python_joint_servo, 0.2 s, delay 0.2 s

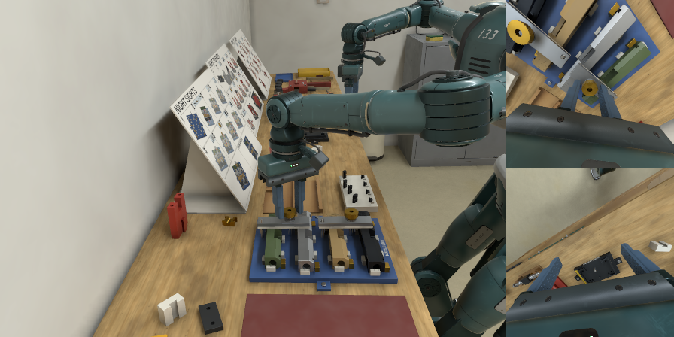R joints 117 71 -119 117 -85 83 -129, 391 -330 123, 0 0 -100, 15 99 0, 110. L joints 93 52 -102 89 -88 80 163, 505 299 72, 0 0 -100, 81 59 0, 34. Torso joints 412. Base. Camera 387 1065 510, 22 -89 -41, -98 -21 -6
right.servo_j([2.034, 1.245, -2.081, 2.035, -1.476, 1.447, -2.248])
right.gripper.move(0.110)
left.servo_j([1.618, 0.908, -1.775, 1.560, -1.543, 1.403, 2.853])
left.gripper.move(0.034)
torso.move(0.412)
base.move(0.000, 0.000, 0.000)

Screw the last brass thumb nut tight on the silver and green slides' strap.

left.servo_j([1.617, 0.908, -1.774, 1.560, -1.544, 1.403, 2.857])
left.gripper.move(0.000)
